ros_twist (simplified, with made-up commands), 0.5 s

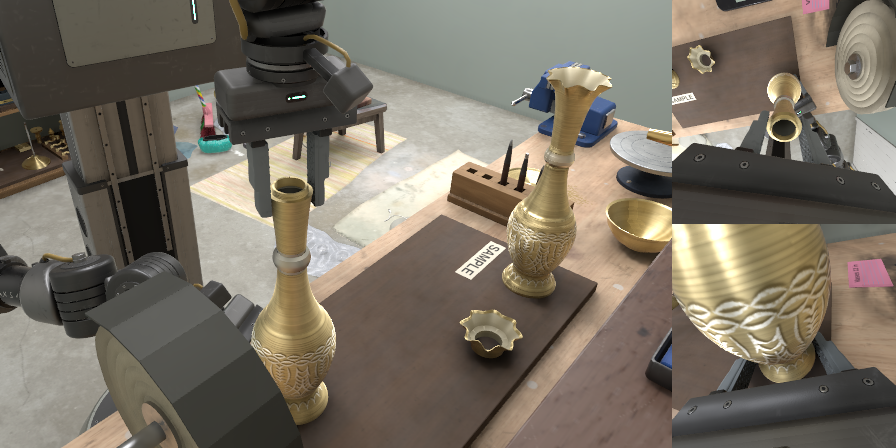R 561 -19 34, 73 51 -45, 57 -82 0, 76. L 562 -17 300, 0 0 -100, -18 -98 0, 41. Camera 984 -256 596, -68 47 -56, 56 83 2

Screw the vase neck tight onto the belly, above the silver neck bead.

right_twist: {linear: {x: 0.000, y: 0.000, z: 0.000}, angular: {x: 0.00, y: 0.00, z: 0.00}}
right_gripper: {position: 0.066}
left_twist: {linear: {x: -0.001, y: -0.001, z: 0.000}, angular: {x: 0.00, y: 0.00, z: -2.23}}
left_gripper: {position: 0.034}
